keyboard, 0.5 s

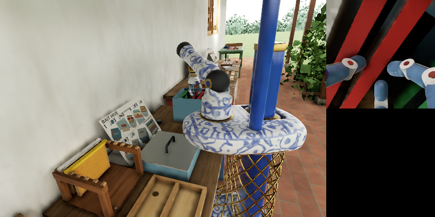R 216 474 1403, 3 100 -1, -92 3 38, 28, tips 0 -30 147, 15 10 145, -16 10 144. Base. Camera 649, -3 38 92, 100 8 0

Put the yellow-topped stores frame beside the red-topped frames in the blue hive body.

> a9 r54 s10 z12 thumb 0 5 0 index 9 3 2 middle -8 3 2
